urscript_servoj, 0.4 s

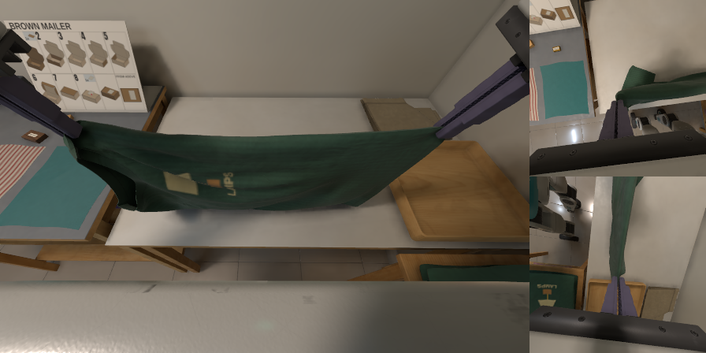R joints 108 69 -76 121 103 -106 144, 386 -302 1138, 20 0 -98, 98 0 20, 4. L joints 125 73 -95 120 -75 101 48, 385 328 1137, 20 0 -98, 0 -100 0, 2. Torso joints 401. Base. Head 0 56. Camera 141 0 1358, 56 0 -83, 0 -100 0
servoj([1.8888, 1.2024, -1.3311, 2.1119, 1.7938, -1.8462, 2.5131]) # right
rq_move(247) # right
servoj([2.1730, 1.2816, -1.6568, 2.0950, -1.3177, 1.7674, 0.8311]) # left
rq_move(250) # left
set_torso([0.401])
set_base([0.000, 0.000, 0.0000])
set_head([0.0016, 0.9786])

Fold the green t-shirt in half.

servoj([1.8497, 1.2394, -1.3453, 2.1696, 1.8187, -1.8390, 2.5362]) # right
rq_move(255) # right
servoj([2.1409, 1.3204, -1.6700, 2.1632, -1.3112, 1.7705, 0.8648]) # left
rq_move(255) # left
set_base([0.000, 0.000, -0.0001])
set_head([0.0032, 0.9768])
